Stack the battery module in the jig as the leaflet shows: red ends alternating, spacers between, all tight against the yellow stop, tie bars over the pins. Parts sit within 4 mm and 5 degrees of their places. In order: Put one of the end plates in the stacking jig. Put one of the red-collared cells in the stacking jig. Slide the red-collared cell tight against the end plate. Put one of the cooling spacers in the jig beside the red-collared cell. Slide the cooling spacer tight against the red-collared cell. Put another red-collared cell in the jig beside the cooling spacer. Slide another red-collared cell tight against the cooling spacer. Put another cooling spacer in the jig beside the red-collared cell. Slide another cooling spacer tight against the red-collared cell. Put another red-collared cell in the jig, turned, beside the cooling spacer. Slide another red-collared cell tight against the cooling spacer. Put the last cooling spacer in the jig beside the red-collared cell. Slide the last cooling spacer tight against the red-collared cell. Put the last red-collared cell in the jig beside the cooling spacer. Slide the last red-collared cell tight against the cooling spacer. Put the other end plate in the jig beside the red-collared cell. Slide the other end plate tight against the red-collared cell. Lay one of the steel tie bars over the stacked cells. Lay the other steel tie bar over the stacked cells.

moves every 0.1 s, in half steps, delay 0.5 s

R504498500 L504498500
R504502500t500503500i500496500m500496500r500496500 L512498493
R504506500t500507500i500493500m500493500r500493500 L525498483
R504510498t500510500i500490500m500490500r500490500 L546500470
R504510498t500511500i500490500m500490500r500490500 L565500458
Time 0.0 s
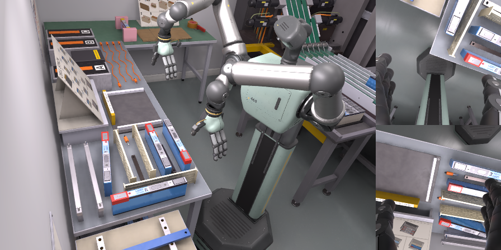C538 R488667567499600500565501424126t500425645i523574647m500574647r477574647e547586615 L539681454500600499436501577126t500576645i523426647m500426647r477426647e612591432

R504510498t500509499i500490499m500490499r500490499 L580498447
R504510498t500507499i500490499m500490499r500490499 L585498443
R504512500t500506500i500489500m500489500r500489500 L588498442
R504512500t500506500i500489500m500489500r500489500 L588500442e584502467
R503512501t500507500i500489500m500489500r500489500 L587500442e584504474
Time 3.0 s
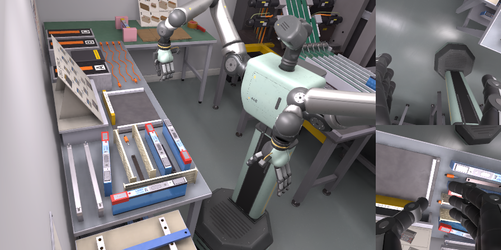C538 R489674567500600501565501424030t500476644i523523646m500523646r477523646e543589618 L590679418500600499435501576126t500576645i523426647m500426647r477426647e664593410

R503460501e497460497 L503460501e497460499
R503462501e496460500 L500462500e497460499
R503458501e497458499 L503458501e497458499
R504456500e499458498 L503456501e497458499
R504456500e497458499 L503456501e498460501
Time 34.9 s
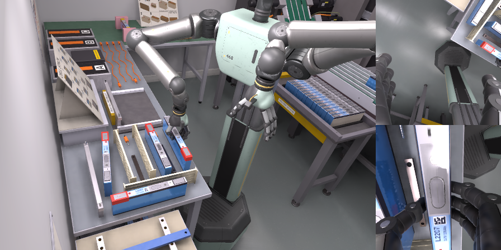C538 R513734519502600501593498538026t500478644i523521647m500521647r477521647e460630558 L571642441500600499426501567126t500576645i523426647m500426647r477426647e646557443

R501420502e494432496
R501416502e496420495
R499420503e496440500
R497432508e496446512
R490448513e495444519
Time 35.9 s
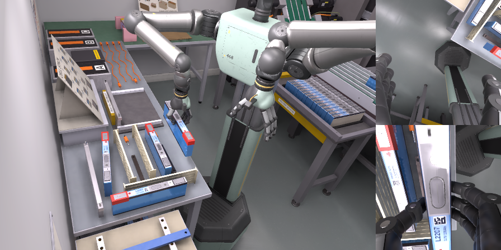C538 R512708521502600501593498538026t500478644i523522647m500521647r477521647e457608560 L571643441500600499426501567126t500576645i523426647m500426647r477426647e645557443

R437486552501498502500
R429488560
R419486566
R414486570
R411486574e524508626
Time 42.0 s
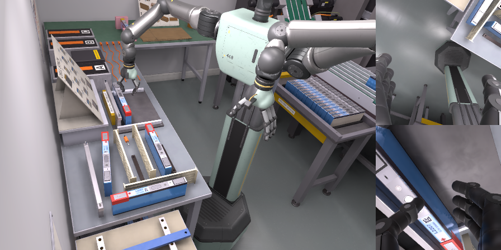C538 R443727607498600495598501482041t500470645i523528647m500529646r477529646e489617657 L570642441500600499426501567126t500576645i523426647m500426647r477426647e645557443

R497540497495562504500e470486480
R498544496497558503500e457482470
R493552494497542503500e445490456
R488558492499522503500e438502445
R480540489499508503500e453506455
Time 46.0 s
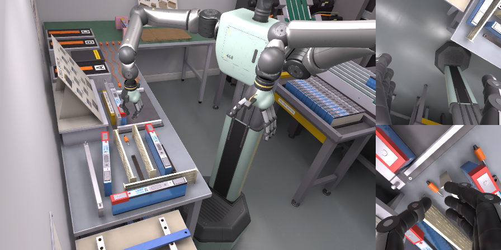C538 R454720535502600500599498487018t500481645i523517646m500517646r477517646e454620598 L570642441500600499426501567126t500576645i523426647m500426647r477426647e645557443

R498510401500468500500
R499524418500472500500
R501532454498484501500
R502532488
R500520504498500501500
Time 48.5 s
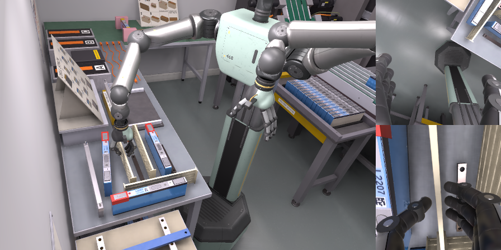C538 R453738490504600502592496540018t500481645i523517646m500517646r477517646e462630551 L571642441500600499426501567126t500576645i523426647m500426647r477426647e646557443

Rt500505500i500496500m500496500
Rt500505500i500496500m500495500r500495500
Rt500505500i500496500m500495500r500495500
Rt500505500i500496500m500495500r500495500
Rt500501500i500495500m500498500r500495500
Rt500501500i500499500r500499500
Rt500514493i500494497m500493497r500493497
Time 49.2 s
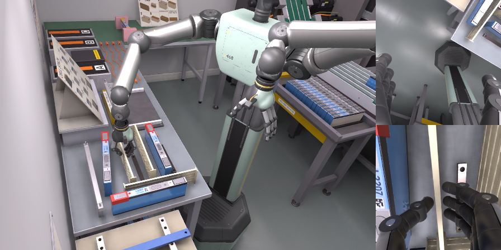C538 R453738490504600502592496540010t500485645i523514646m500513646r477513646e462630551 L571642441500600499426501567126t500576645i523426647m500426647r477426647e646557443

Rt500526485i500488494m500487494r500487494
Rt500534478i500483492m500482491r500482491
Rt500532479i500483492
R502488504r500482491
R501470502
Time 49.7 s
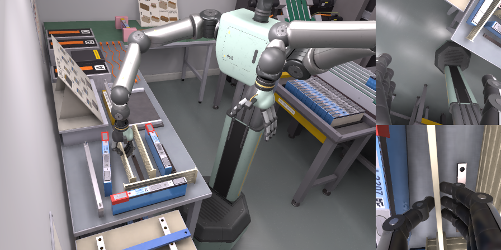C538 R453738490504600502592496540004t500488645i523510647m500510647r477509647e462630551 L571642441500600499426501567126t500576645i523426647m500426647r477426647e646557443

R501444502m500482491
R501418502
R501400502e489438509
R501390502e493412503
R512402519e492418516
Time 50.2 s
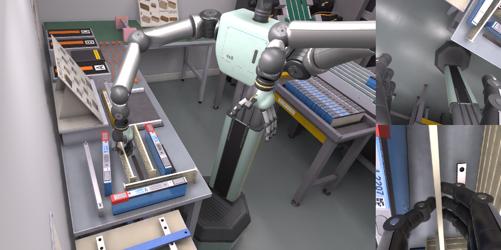C538 R453735490504600502592496540001t500490644i523510646m500509646r477509647e462628552 L571642441500600499426501567126t500576645i523426647m500426647r477426647e646557443

R529422549e487432542
R542454580e483450568
R544480601
R534494614
R515498619
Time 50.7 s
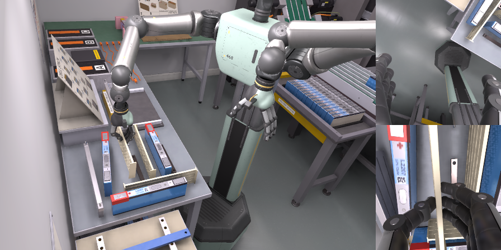C538 R454710491504600501592496540001t500490644i523510646m500509646r477509647e458610557 L571642441500600499426501567126t500576645i523426647m500426647r477426647e646557443

R499500622
R485498621
R477496618
R474498619e522508610
R468498617
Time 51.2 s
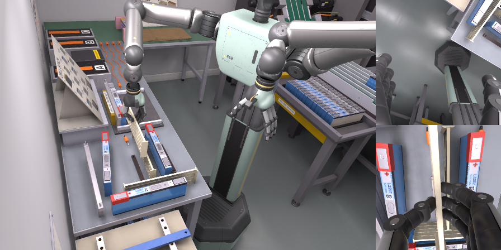C538 R462704517503600501592497540001t500490644i523510646m500509646r477509647e454604583 L571642441500600499426500567126t500576645i523426647m500426647r477426647e646557444

R463496615t500530480r500481490
R461498614
R457498611503500501500
R455498610
R456498609
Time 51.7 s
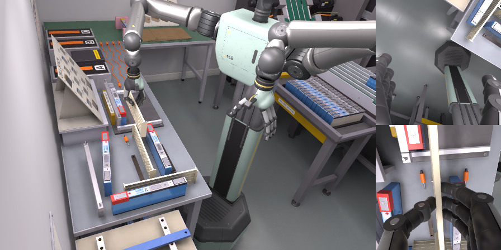C538 R456705549504600501592496540001t500490644i523510646m500509646r477509647e458607616 L571642441500600499426501567126t500576645i523426647m500426647r477426647e645557444

R458502608
R461510605e543508551
R471532581e527498530
R483562548
R494574518
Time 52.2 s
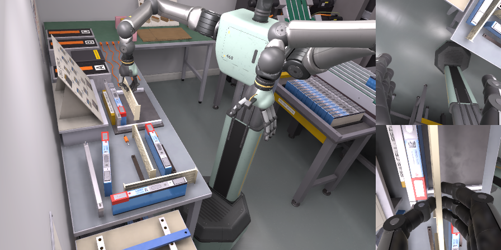C538 R444705580504600501592496540001t500490644i523510646m500509646r477509646e472615641 L571642441500600499426501567126t500576645i523426647m500426647r477426647e645557443

R499570503
R502556499
R504536500t500530481i500482491
R504516500
R504504500
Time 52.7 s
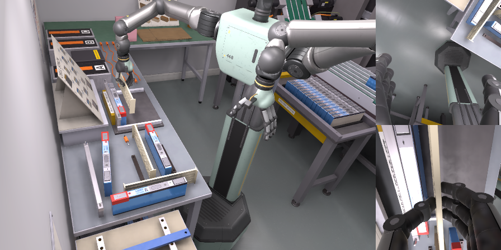C538 R437717599504600502592495540001t500490644i523510646m500509646r477509646e477616647 L571642441500600499426501567126t500576645i523426647m500426647r477426647e645557443

R504498500
hold
hold
hold
hold
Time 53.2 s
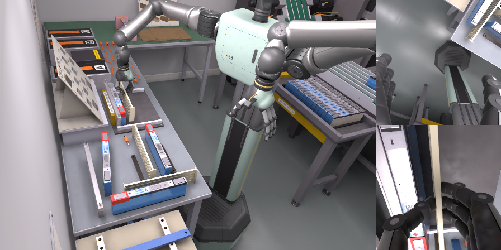C538 R437726599504600502592496540001t500490644i523510646m500509646r477509646e475616645 L571642441500600499426501567126t500576645i523426647m500426647r477426647e645557443

R504496498
hold
R504496498
hold
hold
R505508502499498498500
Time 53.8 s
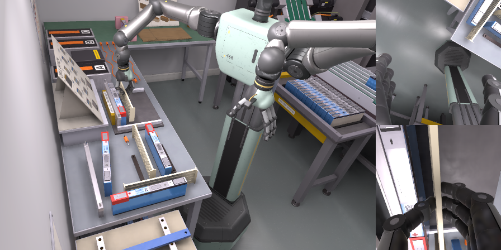C538 R437726598504600502592496540001t500490644i523510646m500509646r477509646e475616645 L571642441500600499426501567126t500576645i523426647m500426647r477426647e645557443

R508518503
R507524501
R504526500
R503526501
R504524500t500529482
R504512500
hold
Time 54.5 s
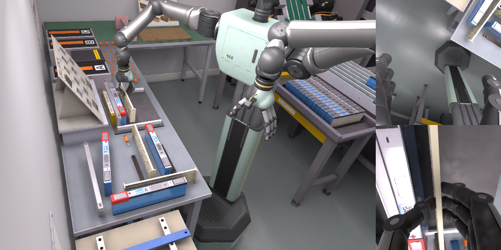C538 R438729598505600502591495541001t500490644i523510646m500509646r477509646e474616643 L571642441500600499426501567126t500576645i523426647m500426647r477426647e645557443

hold
R503500501t500516493i500491496m500490496r500490496
Rt500500501i500499500m500499500r500499500
Rt500499500i500501500m500501500r500501500
R503502501499500503500
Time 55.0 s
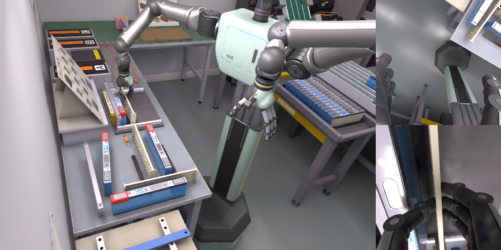C538 R438735598505600502591495541001t500490644i523510646m500509646r477509646e472617641 L571642441500600499426501567126t500576645i523426647m500426647r477426647e645557443

Rt500500499i500501500m500501500r500501500
R505496502t500500499i500501500m500501500r500501500
R505480502499500503500t500496500i500505500m500505500r500505500
R505464502498502505500t500495500m500505500r500506500
R514462507496520506500t500495500
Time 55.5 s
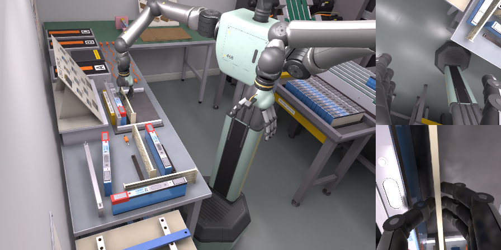C538 R438735598504600502591495541005t500488645i523511646m500510647r477510647e472617641 L571642441500600499426501567126t500576645i523426647m500426647r477426647e645557443

R525472518494540502500r500502500
R532486526496554500500t500499500e539506536
R533494527496562500500
R533500527494564500500
R536502529494564500500
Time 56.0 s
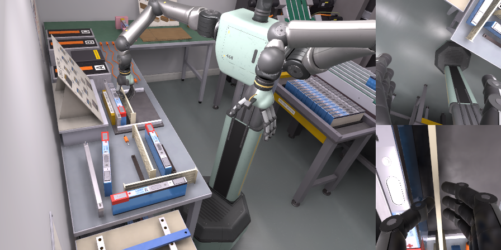C538 R439731599501600500592499539013t500484645i523515646m500515647r477515647e477616647 L570642441500600499426501567126t500576645i523426647m500426647r477426647e645557443

R529508523494564500500e540510529
R520516516494564502500e530512520
R509526505494564502500
R502534499494564502500e488494492
R497538497495564504500e471480482
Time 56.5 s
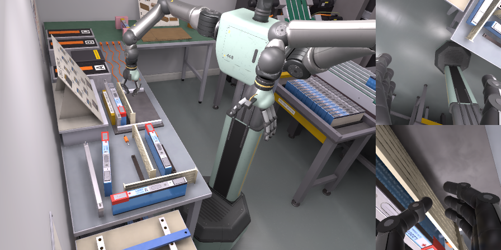C538 R447729606499600495599500486016t500482645i523516646m500516647r477516647e489617657 L570642441500600499426501567126t500576645i523426647m500426647r477426647e645557443

R497540497497562503500e461480473
R496548495497558503500e453488465
R492554492498548505500e447498457
R486548493497528503500e449504454
R480536489
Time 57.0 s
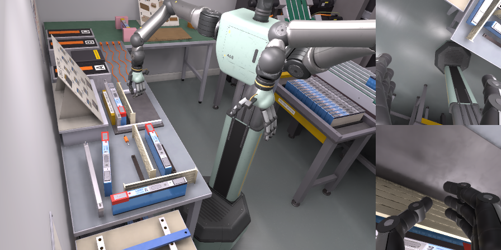C538 R449735608493599492573500432016t500482645i523516646m500516647r477516647e490617658 L571642441500600499426501567126t500576645i523426647m500426647r477426647e645557443

R478520488
R476504488
R476496488
R476496488
R478498488
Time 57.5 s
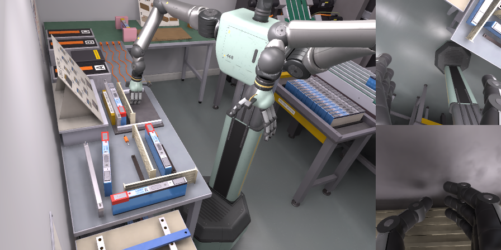C538 R445749606487599494540500408016t500482645i523516646m500516647r477516647e477616647 L571642441500600499426501567126t500576645i523426647m500426647r477426647e645557443

R478498490
R489498494
R497496499
hold
hold
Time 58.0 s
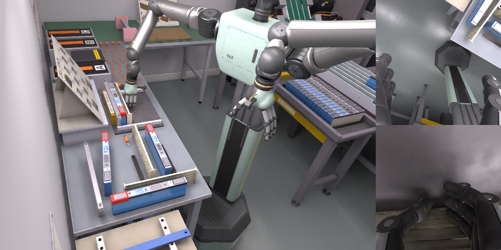C538 R438750603487599494540499408016t500482645i523516646m500516647r477516647e473618642 L571642441500600499426501567126t500576645i523426647m500426647r477426647e645557443

R513488505t500498500i500502500m500502500r500502499
R526474511t500494500i500506500m500506500r500506499
R527446513502500495500t500491500i500509500m500509500r500510500
R518416508504500490500t500489500i500511500m500511500r500511500
R510396502507500486500t500491500
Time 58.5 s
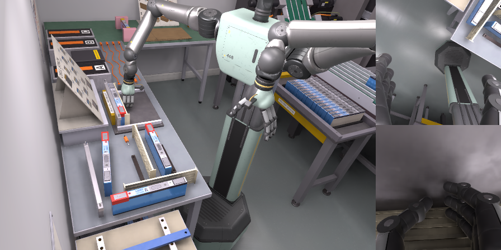C538 R436750602488599494540500408016t500482645i523516646m500516647r477517647e473618642 L571642441500600499426501567126t500576645i523426647m500426647r477426647e645557443

R508394503507500486500
R529414512506500489500r500502500
R553442523505500491500m500501500
R556468525
R545488520
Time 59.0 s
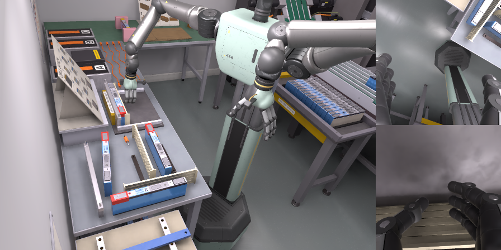C538 R440737604492600496540499409034t500473645i523526647m500526647r477526646e481614651 L571642441500600499426501567126t500576645i523426647m500426647r477426647e645557443

R526496511
R510498502
hold
hold
hold
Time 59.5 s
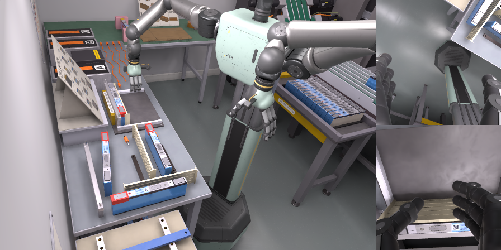C538 R450720608499600499540500408042t500469645i523529647m500529647r477529646e490610658 L571642441500600499426501567126t500576645i523426647m500426647r477426647e645557443

hold
R505498502
R505498502
hold
R503498501
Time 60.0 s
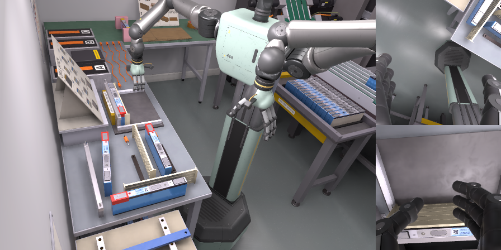C538 R452720609500600500540500408042t500469645i523529647m500529647r477529646e491610659 L570642441500600499426501567126t500576645i523426647m500426647r477426647e645557443

hold
hold
B504502500
B514509501
B526518501
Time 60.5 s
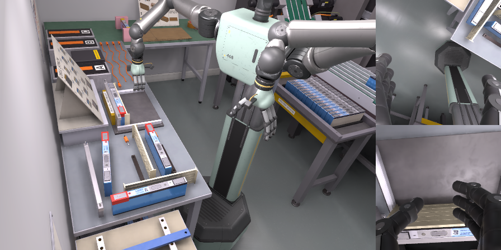C538 R452720609500600500540500408042t500469645i523529647m500529647r477529646e491610659 L571642441500600499426501567126t500576645i523426647m500426647r477426647e645557443

R500498489502500499500 B535525501
B537525502
B530521502
B517512501
hold
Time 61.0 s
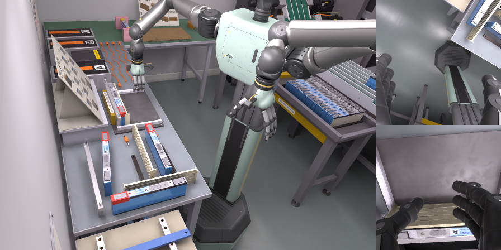C538 R452720606500600499540499409042t500469645i523529647m500529647r477529646e490610652 L570641439500600498426501567126t500576645i523426647m500426647r477426647e644557437

R506500526
hold
hold
hold
hold
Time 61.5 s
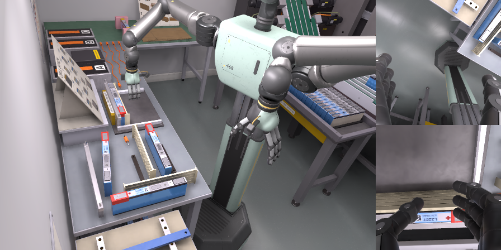C538 R449720583500600501541501409042t500469645i523529647m500529647r477529646e488610636 L568644415500600501425500566126t500576645i523426647m500426647r477426647e644557421

hold
hold
hold
R503498503
R505498481500492500500
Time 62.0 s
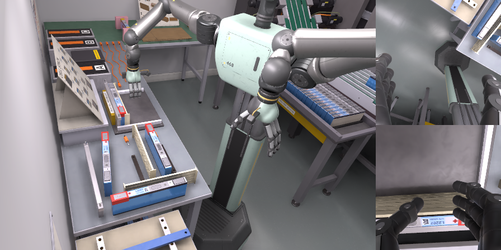C538 R449720588500600500541500409042t500469645i523529647m500529647r477529646e487610636 L568642420500600499425501566126t500576645i523426647m500426647r477426647e643557422

R510498457500482500500 L500502494
R520498427500470500500
R525498403500460500500
R528498389500452500500
R529498386500450500500
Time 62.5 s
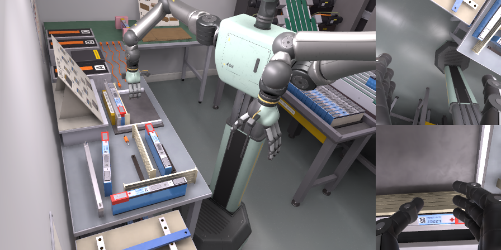C538 R449720587500600500541500409042t500469645i523529647m500529647r477529646e486610636 L569642420500600499425501566126t500576645i523426647m500426647r477426647e643557422

R520498381497450499500
R510498379497450499500
R497498378500452500500
R486498378500454500500e442514386
R476496380500456500500e452510379 L504500500
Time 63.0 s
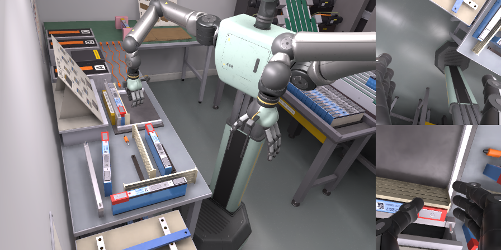C538 R454720563500600500570500429042t500469645i523529647m500529647r477529646e471614622 L568642419500600499425501566126t500576645i523426647m500426647r477426647e643557422

R470496380500458500500e462506382
R469500383500458500500
R462498383498458501500
R461496386498460501500
R461498391500460500500
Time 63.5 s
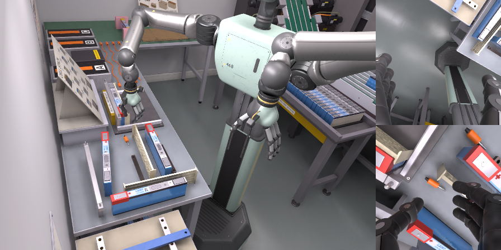C538 R453720530501600500594498467042t500469645i523529647m500529647r477529646e455619593 L568642419500600499425501566126t500576645i523426647m500426647r477426647e643557422

R461506395500462500500
R464516409500468500500e517506389
R480526446498480501500e514508423
R493530479
R501522502499498503500
